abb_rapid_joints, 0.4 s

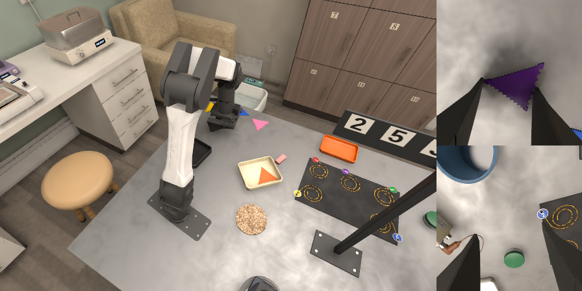R joints 0 4 99 77 89 -2, 307 -299 127, -1 1 -100, -4 100 1, 75. L joints -12 24 100 55 90 -87, 404 420 12, 0 0 -100, 97 26 0, 60. Camera -98 44 640, 52 37 -77, 58 -82 0
T_ROB_R: MoveAbsJ [0.3,4.4,98.7,77.3,89.4,-2.0], vmax, fine, tool0;
T_ROB_R: g_MoveTo 75.0;
T_ROB_L: MoveAbsJ [-12.2,24.2,100.4,55.4,90.0,-87.1], vmax, fine, tool0;
T_ROB_L: g_MoveTo 59.9;

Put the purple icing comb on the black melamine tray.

T_ROB_L: MoveAbsJ [-12.0,24.1,99.2,58.1,90.0,-87.0], vmax, fine, tool0;
T_ROB_L: g_MoveTo 57.7;
